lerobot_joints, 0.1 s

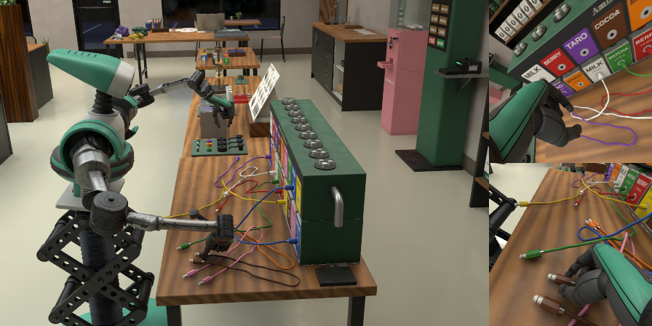R joints 52 68 -59 85 122 -80 -59, 405 -299 15, -43 16 -89, 31 95 2, 5, tips 18 31 125, 16 59 126, 6 43 74, -10 40 66, -22 39 60. L joints 94 85 -65 123 73 -82 48, 469 333 261, 1 -1 -100, -98 -17 -1, 13, tips 15 -27 124, 15 -67 125, 7 -43 74, -10 -41 66, -21 -39 60. Torso joints 228. Base. Camera 480 -1735 875, 3 93 -36, 100 -4 -2
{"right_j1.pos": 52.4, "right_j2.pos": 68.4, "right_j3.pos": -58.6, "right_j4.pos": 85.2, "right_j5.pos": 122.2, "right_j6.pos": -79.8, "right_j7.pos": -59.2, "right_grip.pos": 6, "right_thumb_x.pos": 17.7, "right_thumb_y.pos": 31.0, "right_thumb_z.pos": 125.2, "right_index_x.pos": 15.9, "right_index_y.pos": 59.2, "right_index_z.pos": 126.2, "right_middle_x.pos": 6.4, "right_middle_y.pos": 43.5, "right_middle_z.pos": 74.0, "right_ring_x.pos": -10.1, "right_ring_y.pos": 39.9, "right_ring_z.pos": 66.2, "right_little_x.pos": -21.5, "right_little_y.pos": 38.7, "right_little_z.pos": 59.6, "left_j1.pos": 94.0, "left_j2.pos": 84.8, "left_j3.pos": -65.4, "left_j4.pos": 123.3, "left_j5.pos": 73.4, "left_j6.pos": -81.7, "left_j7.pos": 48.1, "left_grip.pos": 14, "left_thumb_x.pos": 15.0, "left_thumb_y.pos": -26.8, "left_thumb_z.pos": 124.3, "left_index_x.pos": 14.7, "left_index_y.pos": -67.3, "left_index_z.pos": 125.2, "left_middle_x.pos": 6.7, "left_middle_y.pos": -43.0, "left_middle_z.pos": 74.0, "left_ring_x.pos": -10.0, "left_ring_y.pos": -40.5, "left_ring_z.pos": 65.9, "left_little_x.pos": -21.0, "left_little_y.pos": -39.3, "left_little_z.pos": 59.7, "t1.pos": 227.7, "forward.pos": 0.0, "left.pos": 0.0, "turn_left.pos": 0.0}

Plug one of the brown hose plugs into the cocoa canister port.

{"right_j1.pos": 51.9, "right_j2.pos": 68.2, "right_j3.pos": -58.8, "right_j4.pos": 85.0, "right_j5.pos": 122.4, "right_j6.pos": -79.4, "right_j7.pos": -59.8, "right_grip.pos": 0, "right_thumb_x.pos": 17.7, "right_thumb_y.pos": 59.0, "right_thumb_z.pos": 113.2, "right_index_x.pos": 20.9, "right_index_y.pos": 32.2, "right_index_z.pos": 112.2, "right_middle_x.pos": 6.4, "right_middle_y.pos": 43.5, "right_middle_z.pos": 71.0, "right_ring_x.pos": -10.1, "right_ring_y.pos": 39.9, "right_ring_z.pos": 63.2, "right_little_x.pos": -20.5, "right_little_y.pos": 39.7, "right_little_z.pos": 57.6, "left_j1.pos": 94.1, "left_j2.pos": 84.7, "left_j3.pos": -65.4, "left_j4.pos": 123.2, "left_j5.pos": 73.3, "left_j6.pos": -81.8, "left_j7.pos": 48.1, "left_grip.pos": 14, "left_thumb_x.pos": 14.9, "left_thumb_y.pos": -26.3, "left_thumb_z.pos": 124.2, "left_index_x.pos": 14.5, "left_index_y.pos": -67.1, "left_index_z.pos": 125.2, "left_middle_x.pos": 6.6, "left_middle_y.pos": -43.1, "left_middle_z.pos": 73.6, "left_ring_x.pos": -10.0, "left_ring_y.pos": -40.5, "left_ring_z.pos": 65.8, "left_little_x.pos": -20.7, "left_little_y.pos": -39.4, "left_little_z.pos": 59.8, "t1.pos": 227.4, "forward.pos": 0.0, "left.pos": 0.0, "turn_left.pos": 0.0}
